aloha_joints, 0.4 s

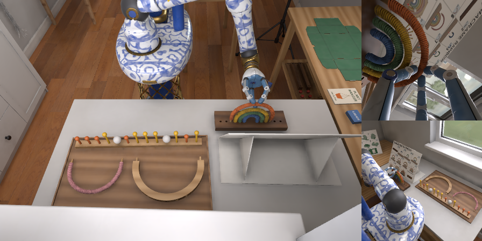R joints -84 67 2 95 -93 85 162, 344 457 144, 100 0 -9, 9 1 100, 14, tips 0 -18 147, 12 6 145, -11 6 146. Torso joints 566. Base. Camera 939 229 836, -59 -6 -81, -4 100 -4
[-1.474, 1.170, 0.029, 1.658, -1.629, 1.483, 2.820, 0.10, 0.000, -0.018, 0.147, 0.012, 0.006, 0.145, -0.011, 0.006, 0.146, 0.566, 0.000, 0.000, 0.000]

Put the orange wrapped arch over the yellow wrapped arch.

[-1.476, 1.187, 0.029, 1.648, -1.629, 1.483, 2.827, 0.00, 0.000, -0.004, 0.141, 0.008, -0.002, 0.142, -0.007, -0.002, 0.142, 0.566, 0.000, 0.000, 0.000]
